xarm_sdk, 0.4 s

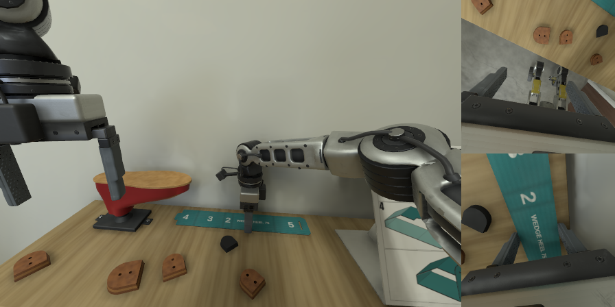R 572 -109 12, 0 0 -100, 98 -21 0, 71. L 361 179 249, 0 0 -100, 0 -100 0, 110. Base. Camera 132 -10 373, 94 -10 -32, -10 -99 0
right.set_servo_cartesian([572.3, -108.9, 12.0, 180.0, 0.0, 77.7])
right.set_gripper_position(548)
left.set_servo_cartesian([361.1, 179.4, 248.9, 180.0, 0.0, 0.0])
left.set_gripper_position(850)
base.move(0.0, 0.0, 0.0)

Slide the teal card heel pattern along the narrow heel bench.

right.set_servo_cartesian([572.2, -108.9, 42.2, 179.9, 0.0, 77.8])
right.set_gripper_position(517)
left.set_servo_cartesian([361.5, 179.4, 248.8, 180.0, 0.0, 0.0])
